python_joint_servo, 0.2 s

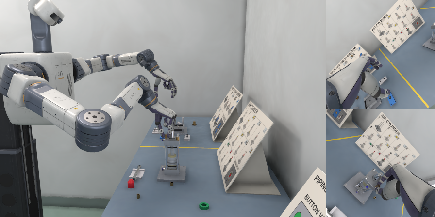R joints 66 26 -69 112 38 -90 62, 539 -24 180, 2 -1 -100, 98 21 2, 0, tips 16 34 124, 16 54 126, 7 45 63, -10 43 56, -22 42 51. L joints 121 84 -113 117 81 -62 26, 499 370 273, 0 0 -100, -98 17 0, 72, tips 15 -4 124, 23 -90 126, 6 -90 125, -10 -40 66, -21 -39 59. Torso joints 710. Base. Camera 629 -1146 517, -9 98 -20, 100 9 -1
right.servo_j([1.152, 0.460, -1.208, 1.951, 0.668, -1.569, 1.080])
right.gripper.move(0.000)
right.move_thumb(0.016, 0.034, 0.124)
right.move_index(0.016, 0.054, 0.126)
right.move_middle(0.007, 0.045, 0.063)
right.move_ring(-0.010, 0.043, 0.056)
right.move_little(-0.022, 0.042, 0.051)
left.servo_j([2.112, 1.461, -1.965, 2.046, 1.414, -1.081, 0.462])
left.gripper.move(0.072)
left.move_thumb(0.015, -0.004, 0.124)
left.move_index(0.023, -0.090, 0.126)
left.move_middle(0.006, -0.090, 0.125)
left.move_ring(-0.010, -0.040, 0.066)
left.move_little(-0.021, -0.039, 0.059)
torso.move(0.710)
base.move(0.000, 0.000, 0.000)

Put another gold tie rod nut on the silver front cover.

right.move_thumb(0.018, 0.046, 0.121)
right.move_index(0.018, 0.042, 0.121)
right.move_middle(0.007, 0.044, 0.063)
right.move_ring(-0.010, 0.043, 0.055)
left.move_middle(0.006, -0.091, 0.125)
left.move_little(-0.021, -0.039, 0.058)
